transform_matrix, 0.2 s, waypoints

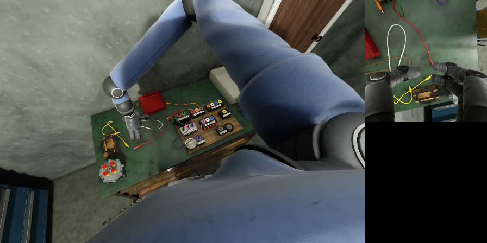R 596 53 983, 0 0 -100, -94 34 0, 22, tips 0 -23 158, 15 22 160, -15 22 160. Base. Head -24 58. Camera 121 -31 1744, 48 -21 -85, -40 -92 0
matrix: -0.335 -0.942 0.002 0.596 -0.942 0.335 0.004 0.053 -0.004 -0.001 -1.000 0.983; gripper: 0.022; thumb: 0.000 -0.023 0.158; index: 0.015 0.022 0.160; middle: -0.015 0.022 0.160
base: 0.000 0.000 0.000
head: -0.411 1.012

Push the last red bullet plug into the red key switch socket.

matrix: -0.054 -0.999 0.000 0.587 -0.999 0.054 0.005 0.089 -0.004 0.001 -1.000 0.946; thumb: 0.000 -0.022 0.158
base: 0.000 0.000 -0.001
